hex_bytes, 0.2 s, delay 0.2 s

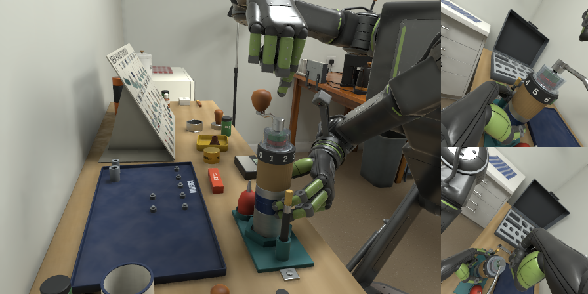R 91 90 499, -1 100 0, 17 1 -99, 0, tips 23 46 81, 17 49 124, 6 44 75, -10 40 66, -23 39 61. L 95 275 501, -89 38 -26, -29 0 96, 47, tips 14 -16 124, 23 -78 125, 6 -79 125, -10 -43 56, -22 -42 50. Base. Camera 350, 1 35 94, 100 -3 0

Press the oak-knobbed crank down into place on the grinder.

7FC80687C800800800FFF800800800800800800800800800800800800800800800800800800800800800A8F800800800800800800800800800800800800800800800800800800
